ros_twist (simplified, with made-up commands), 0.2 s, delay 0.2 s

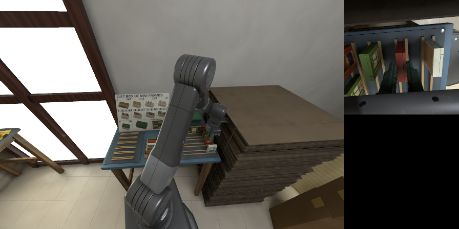R 300 -450 914, 0 0 -100, -96 27 0, 15. Base. Camera -89 -32 1530, 73 -26 -63, -34 -94 0

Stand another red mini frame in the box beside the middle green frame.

twist: {linear: {x: 0.015, y: 0.069, z: 0.190}, angular: {x: 0.00, y: 0.00, z: 0.00}}
gripper: {position: 0.008}
cmd_vel: {linear: {x: 0.000, y: 0.000}, angular: {z: 0.00}}
